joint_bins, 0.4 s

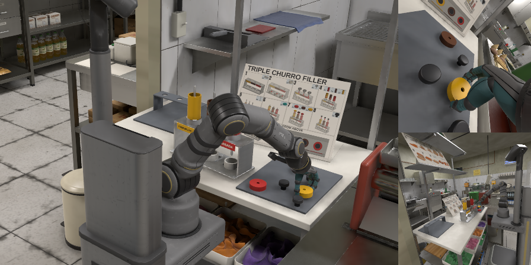R joints -84 -30 -113 120 -50 16 19, 438 -221 27, 0 1 -100, 96 -27 0, 50, tips 13 8 105, 20 70 106, 6 70 105. Torso joints 502. Base. Camera -981 -808 890, 74 53 -41, 59 -81 3

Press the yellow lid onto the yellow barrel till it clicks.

182 124 211 111 162 182 96 111 128 128 128 128 128 128 128 128 128 128 128 128 128
